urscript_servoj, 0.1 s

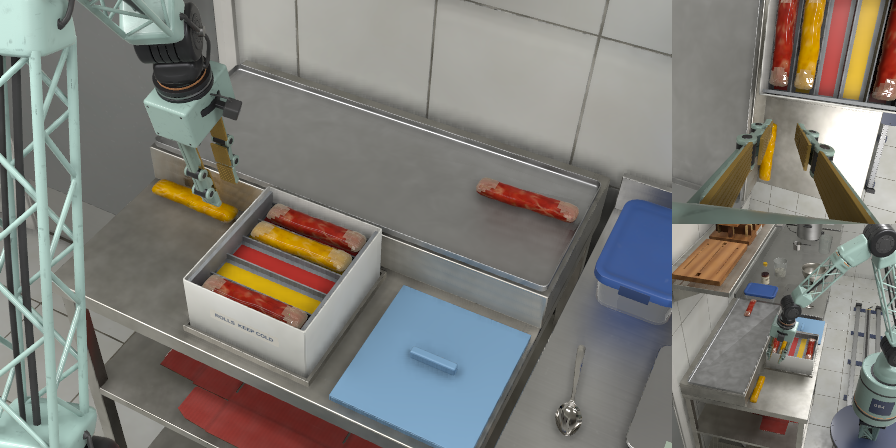R joints 72 17 122 -9 31 -64, 203 -609 156, -2 -20 -98, 0 98 -20, 43. Torso joints 15. Base. Camera -560 349 1209, 35 -63 -69, -88 -48 0
servoj([1.2504, 0.2924, 2.1319, -0.1593, 0.5437, -1.1157])
rq_move(192)
set_torso([0.015])
set_base([0.000, 0.000, 0.0000])

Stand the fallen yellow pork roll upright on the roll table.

servoj([1.1645, 0.3042, 2.1382, -0.2290, 0.4668, -0.9723])
set_base([0.000, 0.000, 0.0001])
